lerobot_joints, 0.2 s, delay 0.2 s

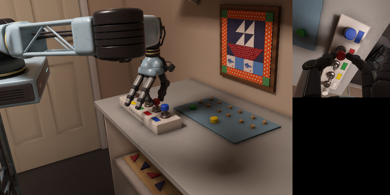R joints 49 86 84 124 -90 83 -138, 581 86 101, 0 0 -100, -84 -54 0, 27, tips 0 -27 176, 30 124 157, 0 23 178, -30 124 157. Torso joints 564. Base. Camera 351 -1066 541, 15 93 -35, 98 -19 -8
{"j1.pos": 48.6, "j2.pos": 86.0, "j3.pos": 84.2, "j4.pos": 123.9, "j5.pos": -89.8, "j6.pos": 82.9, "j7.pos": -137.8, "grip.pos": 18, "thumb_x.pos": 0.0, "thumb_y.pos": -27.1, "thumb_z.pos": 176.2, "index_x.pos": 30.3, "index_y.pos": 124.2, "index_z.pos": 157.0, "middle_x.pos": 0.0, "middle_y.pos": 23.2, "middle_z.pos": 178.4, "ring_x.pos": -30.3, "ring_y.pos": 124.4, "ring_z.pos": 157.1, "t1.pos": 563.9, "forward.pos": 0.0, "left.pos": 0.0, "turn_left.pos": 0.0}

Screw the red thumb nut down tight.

{"j1.pos": 48.5, "j2.pos": 86.0, "j3.pos": 84.2, "j4.pos": 124.0, "j5.pos": -89.8, "j6.pos": 82.9, "j7.pos": -100.6, "grip.pos": 6, "thumb_x.pos": 0.0, "thumb_y.pos": -16.1, "thumb_z.pos": 172.3, "index_x.pos": 30.3, "index_y.pos": 112.9, "index_z.pos": 166.3, "middle_x.pos": 0.0, "middle_y.pos": 7.1, "middle_z.pos": 172.7, "ring_x.pos": -30.3, "ring_y.pos": 111.7, "ring_z.pos": 167.3, "t1.pos": 563.1, "forward.pos": -0.1, "left.pos": 0.0, "turn_left.pos": 0.0}
